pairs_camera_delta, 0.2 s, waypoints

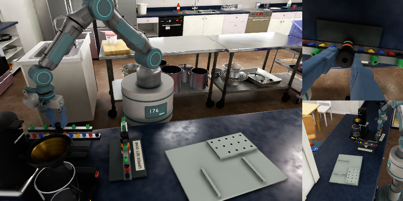R -445 110 942, 0 86 52, -99 -8 14, 32. Base. Camera 720, -1 -86 -52

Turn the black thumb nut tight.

position x=+1 y=-3 z=+4 rotation rx=+0.3 ry=+14.7 rz=+8.3 grip=-10 | base forward=+0 left=+0 turn_left=+0.0
